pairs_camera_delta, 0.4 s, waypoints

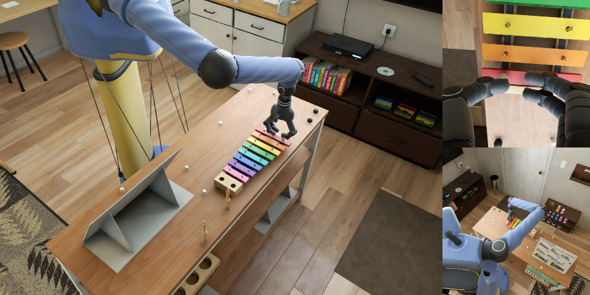R 274 -60 1599, 0 73 69, -79 -42 44, 21, tips 0 -22 158, 15 21 160, -15 22 161. Base. Camera 1131, 1 -72 -70

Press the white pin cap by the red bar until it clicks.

position x=+5 y=-49 z=+13 rotation rx=+0.3 ry=-0.4 rz=+0.4 grip=+2 thumb thumb_x=+0 thumb_y=-2 thumb_z=+1 index index_x=+0 index_y=+0 index_z=+0 middle middle_x=+0 middle_y=+0 middle_z=+0 | base forward=+0 left=+0 turn_left=+0.0
